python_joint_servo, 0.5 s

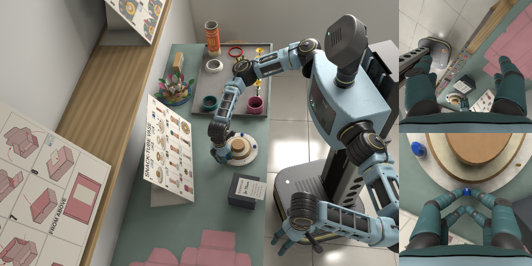R joints 70 19 -82 79 -109 88 116, 507 -52 37, 0 0 -100, -55 84 0, 12, tips 19 -12 131, 19 16 131, -19 6 131, -19 -7 131. L joints 116 88 -88 109 -80 115 39, 369 430 297, 0 0 -100, 96 28 0, 112, tips 19 66 131, 19 -66 131, -19 -66 131, -19 66 131. Torso joints 657. Base. Camera 579 726 1362, 0 -58 -81, -97 19 -14
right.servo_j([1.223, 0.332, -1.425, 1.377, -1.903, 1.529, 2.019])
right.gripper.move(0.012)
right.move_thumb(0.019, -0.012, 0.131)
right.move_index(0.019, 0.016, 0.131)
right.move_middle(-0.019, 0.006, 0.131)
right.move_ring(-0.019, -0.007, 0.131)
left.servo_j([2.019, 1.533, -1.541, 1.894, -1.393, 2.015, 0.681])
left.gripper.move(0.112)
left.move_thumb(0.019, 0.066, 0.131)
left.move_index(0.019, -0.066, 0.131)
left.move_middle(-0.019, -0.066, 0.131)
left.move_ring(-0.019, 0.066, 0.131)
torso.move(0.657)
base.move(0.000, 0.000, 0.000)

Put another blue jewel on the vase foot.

right.servo_j([1.222, 0.333, -1.426, 1.377, -1.904, 1.527, 2.019])
right.gripper.move(0.021)
right.move_thumb(0.019, -0.018, 0.131)
right.move_index(0.019, 0.022, 0.131)
right.move_middle(-0.019, 0.014, 0.131)
right.move_ring(-0.019, -0.014, 0.131)
